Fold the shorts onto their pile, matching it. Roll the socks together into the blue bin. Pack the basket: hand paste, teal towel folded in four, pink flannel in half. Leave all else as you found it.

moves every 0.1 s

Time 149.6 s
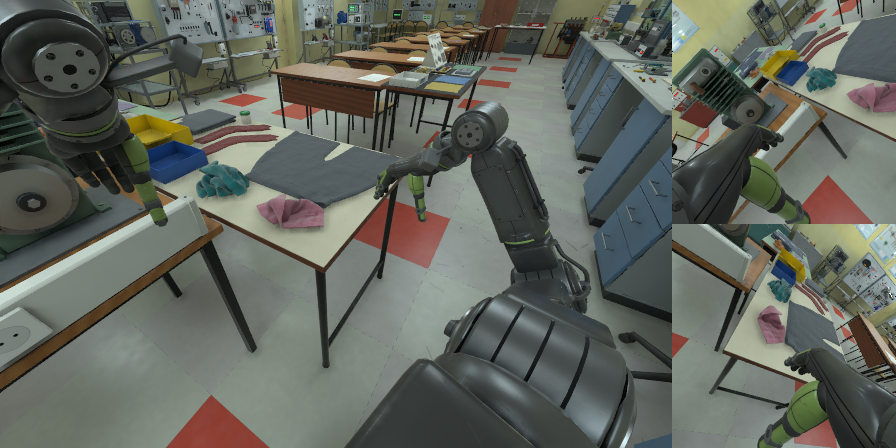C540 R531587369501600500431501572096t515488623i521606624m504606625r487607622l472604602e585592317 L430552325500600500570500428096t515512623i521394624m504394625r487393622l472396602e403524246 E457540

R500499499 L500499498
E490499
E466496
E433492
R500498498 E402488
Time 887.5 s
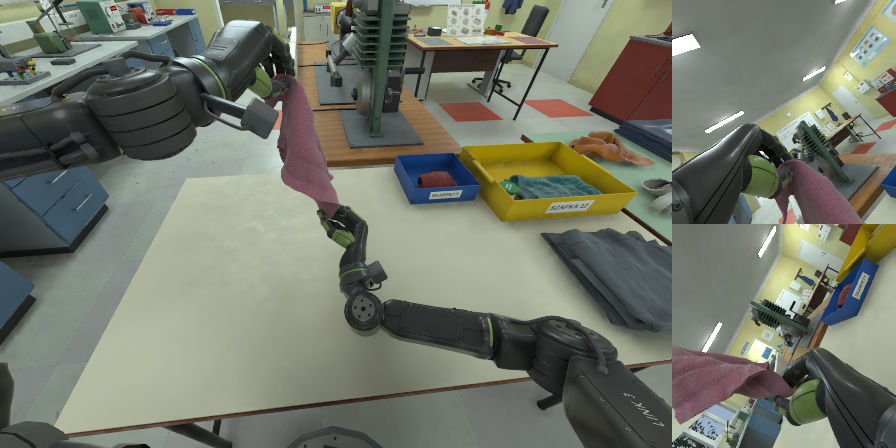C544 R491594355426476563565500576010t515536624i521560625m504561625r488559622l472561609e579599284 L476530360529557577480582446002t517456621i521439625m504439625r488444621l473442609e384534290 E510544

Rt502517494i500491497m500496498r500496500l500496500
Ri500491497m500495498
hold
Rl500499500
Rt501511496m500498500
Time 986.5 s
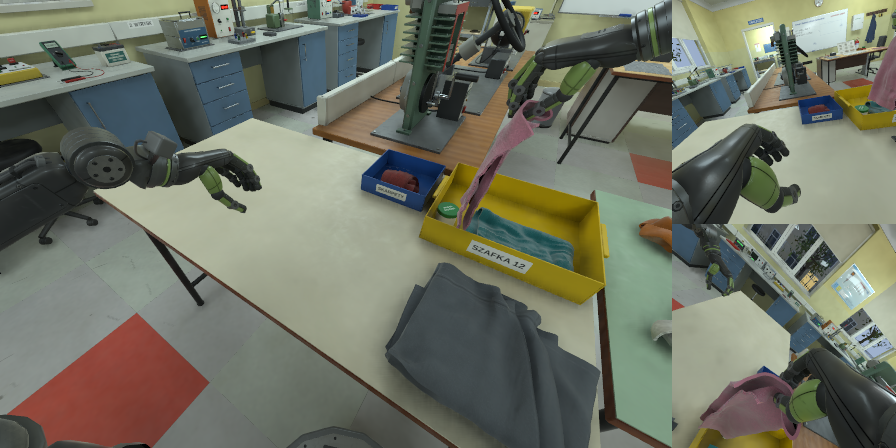C544 R576545364485597521422475557002t516540623i522558626m504557625r487552622l472554609e610531274 L453579352550586504473520406042t515482625i521425626m504425625r487424622l472422609e371560272 E510544

hold
hold
hold
hold
hold
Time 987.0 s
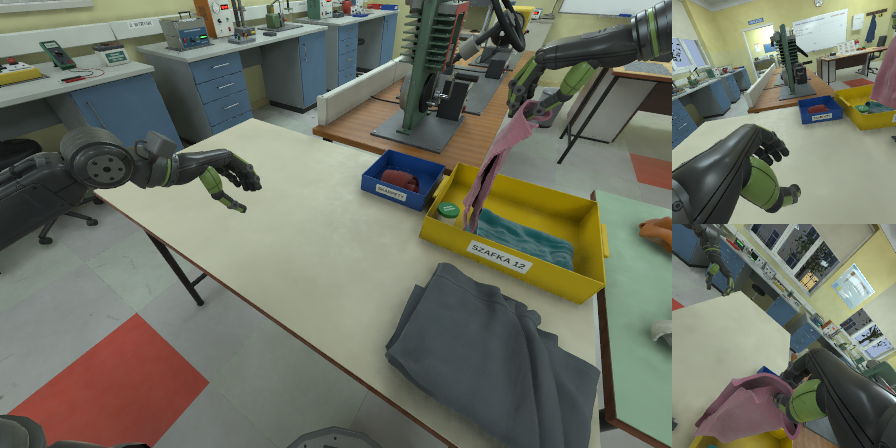C544 R576545364485597521422475557002t516540623i522558626m504557625r487552622l472554609e610531274 L453579352550586504473520406042t515482625i521425626m504425625r487424622l472422609e371560272 E510544

hold
hold
hold
hold
hold
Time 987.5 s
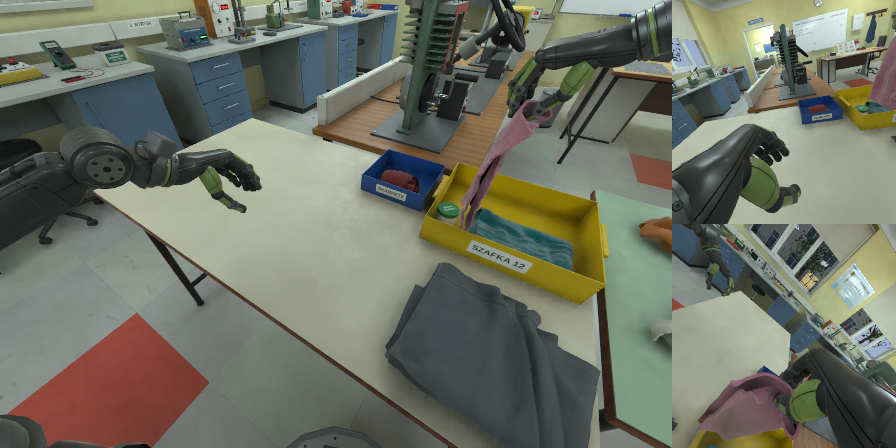C544 R576545364485597521422475557002t516540623i522558626m504557625r487552622l472554609e610531274 L453579352550586504473520406042t515482625i521425626m504425625r487424622l472422609e371560272 E510544

hold
hold
hold
hold
hold
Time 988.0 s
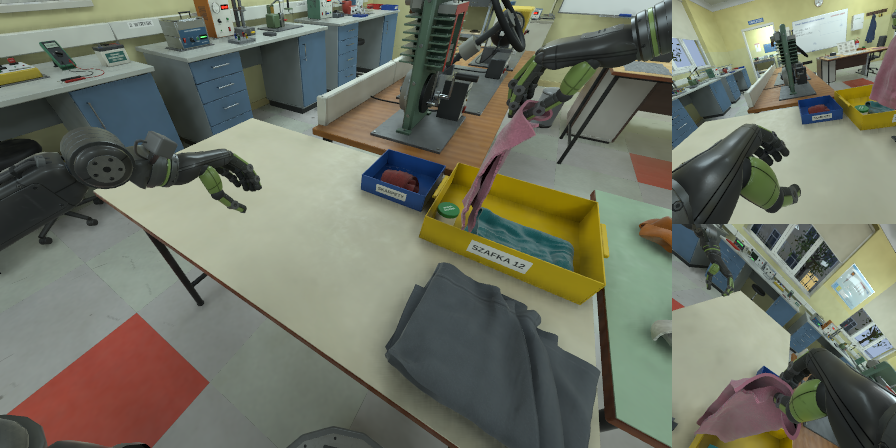C544 R576545364485597521422475557002t516540623i522558626m504557625r487552622l472554609e610531274 L453579352550586504473520406042t515482625i521425626m504425625r487424622l472422609e371560272 E510544

hold
hold
hold
hold
E486499
E459498
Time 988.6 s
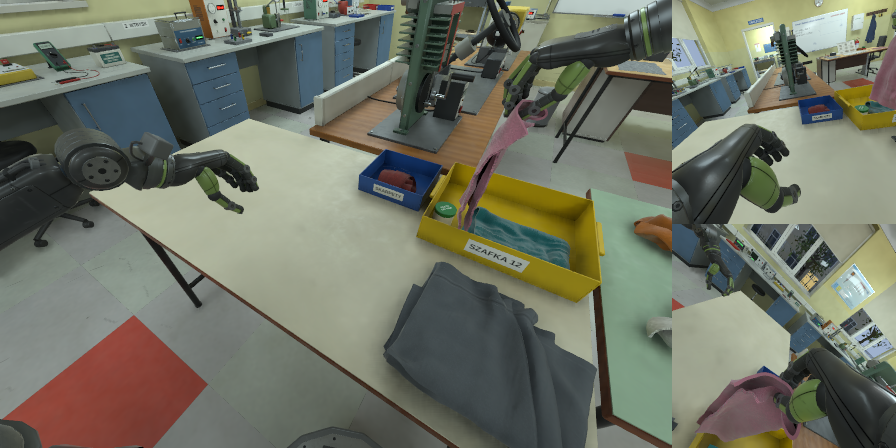C544 R573545366485597521420475555002t516540623i522558626m504557625r487552622l472554609e609531277 L449579351550586506476520405042t515482625i521425626m504425625r487424622l472422609e370560269 E508544

E426496
E401494
E394494
E406494
E437496
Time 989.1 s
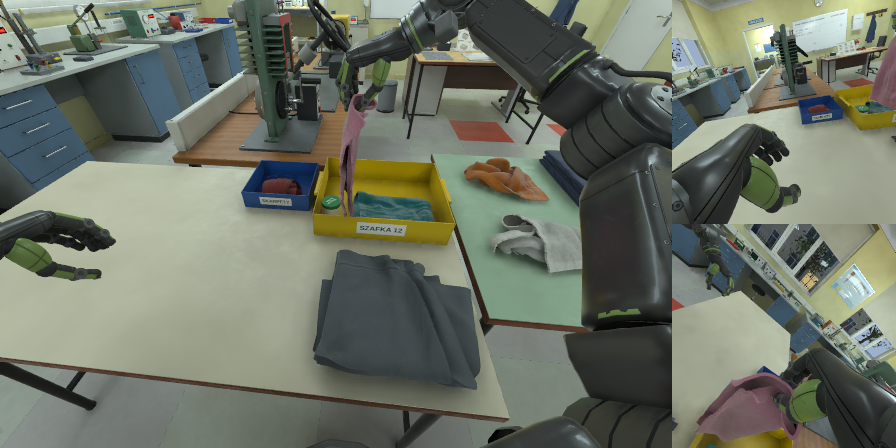C542 R499545385477597511404475511002t516540623i522558626m504557625r487552622l472554609e574532323 L398580313541586529523520405042t515482625i521425626m504425625r487424622l472422609e366561204 E480542

hold
hold
hold
hold
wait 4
R502499504500502500500
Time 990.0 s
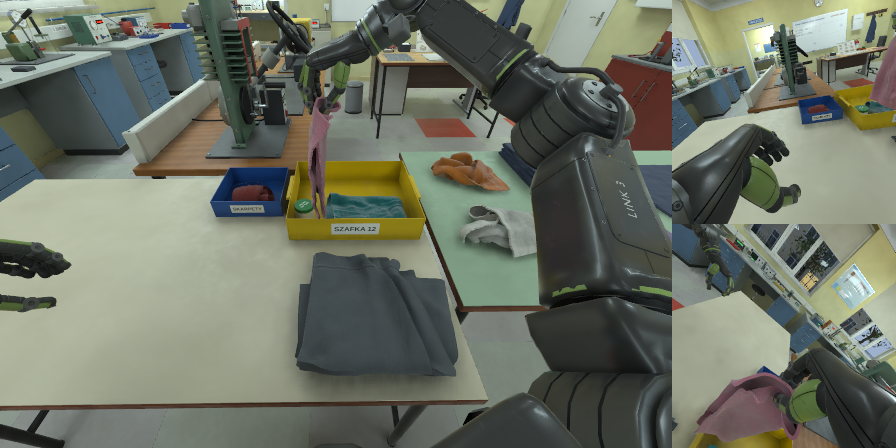C542 R488545385476597509403475504002t516540623i522558626m504557625r487552622l472554609e567532329 L392580306539586532530520407042t515482625i521425626m504425625r487424622l472422609e368561194 E476542

R504499510500504499500
R505500513500506499500
R504500513500507499500
R504500513500507499500
R504500513500507499500
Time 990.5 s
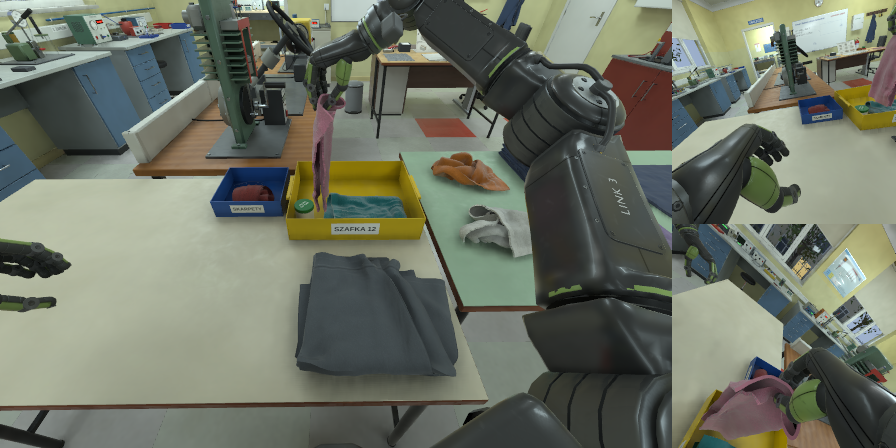C542 R490546393479597511404477516002t516540623i522558626m504557625r487552622l472554609e564531329 L392580306539586532530520407042t515482625i521425626m504425625r487424622l472422609e368561194 E476542

R504501513501507499500
R503502511501507499500
R502502509500506499500
R502503508500505498500
R501506508500504498500
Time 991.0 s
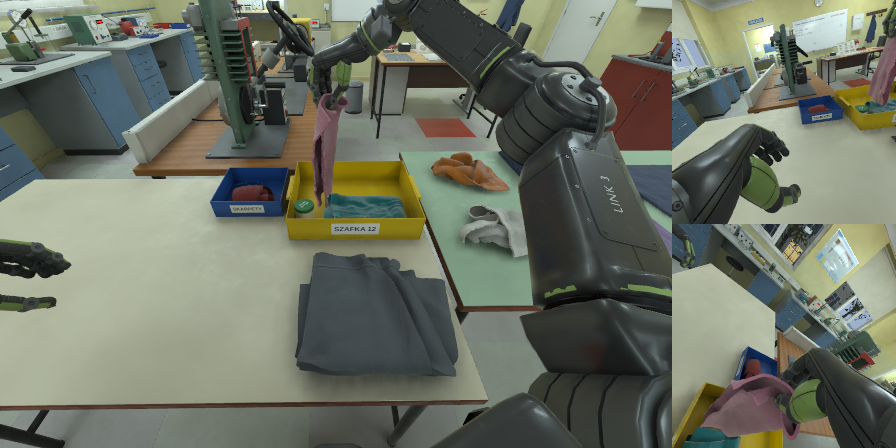C542 R491548399483598514406480526003t515540623i521558626m504557625r487552622l472554609e562530330 L392580306539586532530520407042t515482625i521425626m504425625r487424622l472422609e368561194 E476542

R501509507500503499500
R500511505500503499500
R501512504500502499500
R501512503500502499500
R501511503500502499500
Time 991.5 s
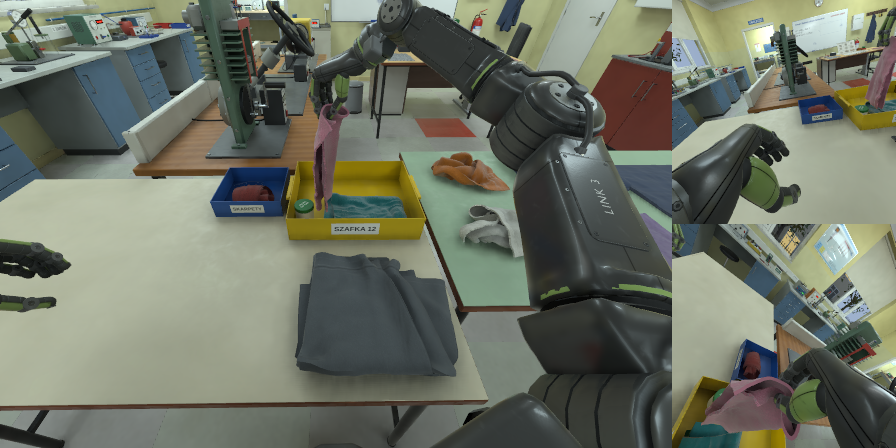C542 R491555402486598514407482531003t515540623i521558626m504557625r487552622l472554609e561533330 L392580306539586532530520407042t515482625i521425626m504425625r487424622l472422609e368561194 E476542

R501507501
hold
hold
hold
hold
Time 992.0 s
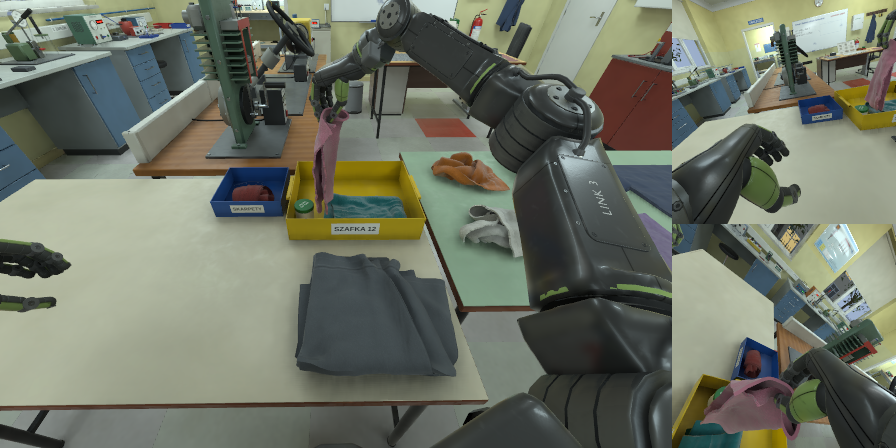C542 R491556402486598514407482531003t515540623i521558626m504557625r487552622l472554609e561534331 L392580306539586532530520407042t515482625i521425626m504425625r487424622l472422609e368561194 E476542

hold
R500498498
hold
hold
hold
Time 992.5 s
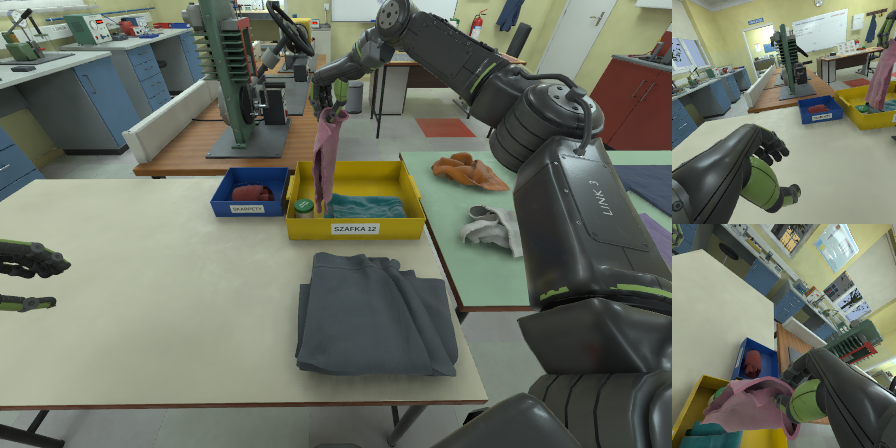C542 R491556402486598514407482531003t515540623i521558626m504557625r487552622l472554609e561534331 L392580306539586532530520407042t515482625i521425626m504425625r487424622l472422609e368561194 E476542

hold
hold
hold
hold
hold
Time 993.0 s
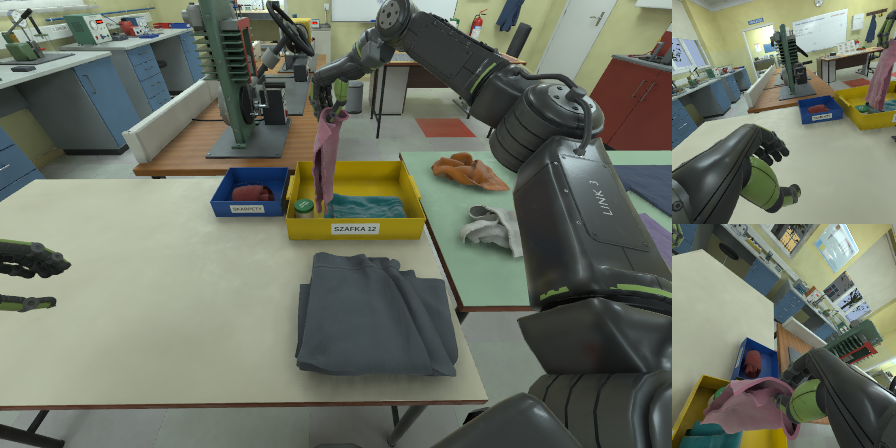C542 R491556402486598514407482531003t515540623i521558626m504557625r487552622l472554609e561534331 L392580306539586532530520407042t515482625i521425626m504425625r487424622l472422609e368561194 E476542

hold
hold
hold
hold
hold
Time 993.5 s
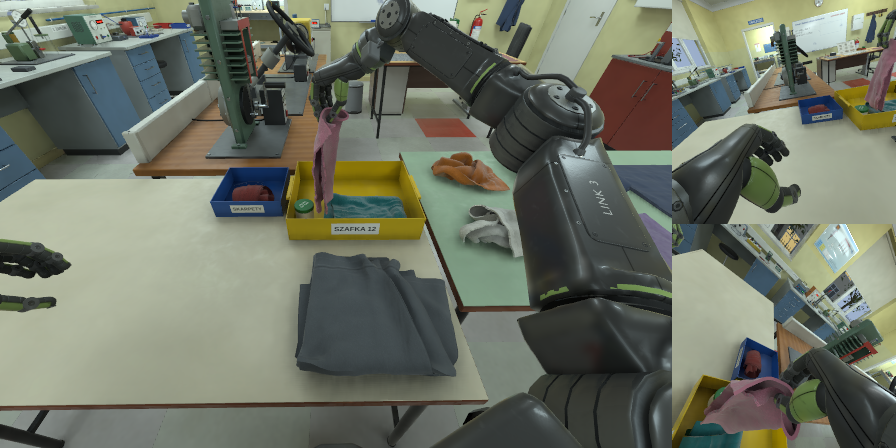C542 R491556402486598514407482531003t515540623i521558626m504557625r487552622l472554609e561534331 L392580306539586532530520407042t515482625i521425626m504425625r487424622l472422609e368561194 E476542

hold
hold
hold
hold
hold
hold
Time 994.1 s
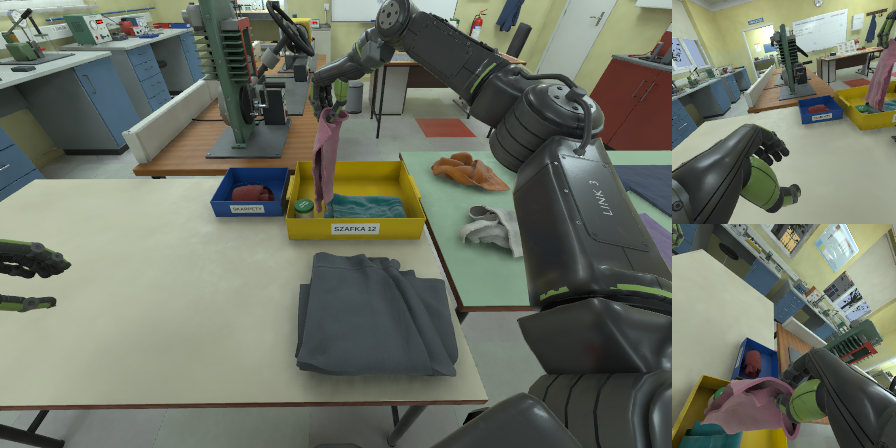C542 R491556402486598514407482531003t515540623i521558626m504557625r487552622l472554609e561534331 L392580306539586532530520407042t515482625i521425626m504425625r487424622l472422609e368561194 E476542

hold
hold
hold
R500504499499499500500
R499508499499498500500e498502500
R498511499500497500500e498503501
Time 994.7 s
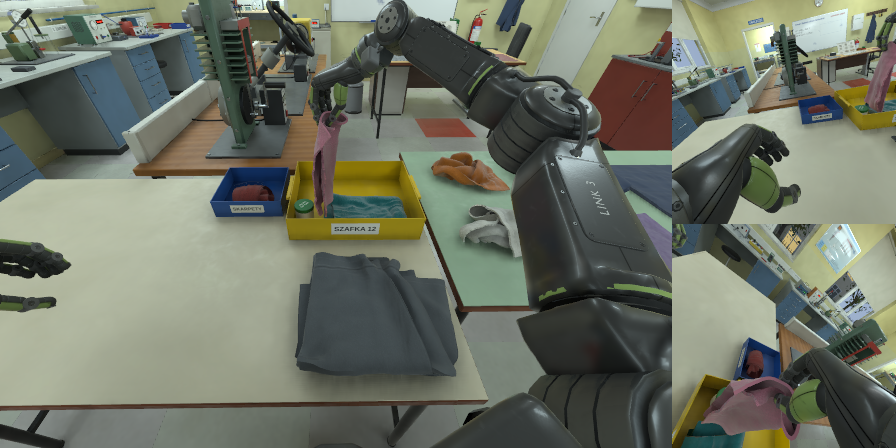C542 R490558402486598513406483530003t515540623i521558626m504557625r487552622l472554609e561534331 L392580306539586532530520407042t515482625i521425626m504425625r487424622l472422609e368561194 E476542

R497511499500497500500
R496512499500498500500
R495511499500498500500
R496511499500498500500
R497512500500498500500
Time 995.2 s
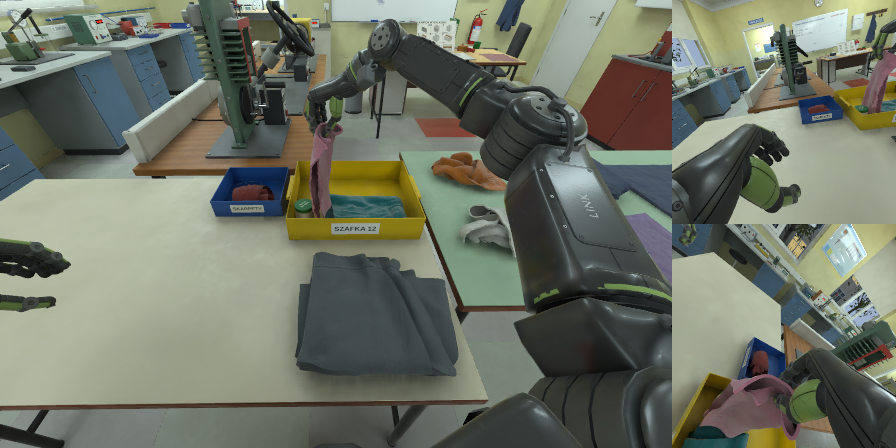C542 R488565402486598512405483525003t515540623i521558626m504557625r487552622l472554609e560537332 L392580306539586532530520407042t515482625i521425626m504425625r487424622l472422609e368561194 E476542

R500513500500497501500
R502511499
R508508499501498501500
R513504499502498501500
R519504500502498502500
